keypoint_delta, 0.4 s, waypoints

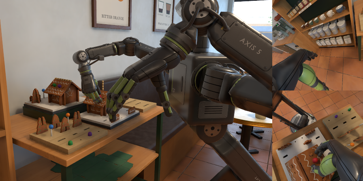R -188 308 1202, 32 76 57, 9 57 -81, 34, tips 15 23 124, 24 73 125, 6 71 125, -10 40 66, -21 38 58. L 14 152 466, 0 100 0, 99 0 13, 96, tips 15 12 123, 21 -106 124, 4 -106 125, -13 -107 122, -28 -104 102. Base. Camera 1236, 1 22 97, 100 -2 0

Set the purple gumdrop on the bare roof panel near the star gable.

R495485479498508494496502500t500500500i500496500m500499500r500500500l500501501 L500500501500499499500499499 B500500500
